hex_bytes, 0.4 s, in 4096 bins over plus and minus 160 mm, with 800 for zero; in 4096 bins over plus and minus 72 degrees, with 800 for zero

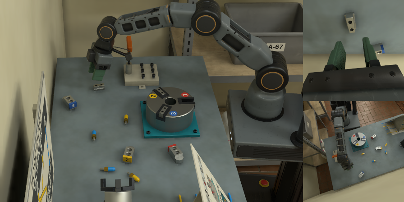R -153 1088 1503, -25 97 -8, 34 1 -94, 38. Base. Camera 1162, 3 63 78, 100 -5 0

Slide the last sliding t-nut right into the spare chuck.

7F37F485C7FD801821998800800800
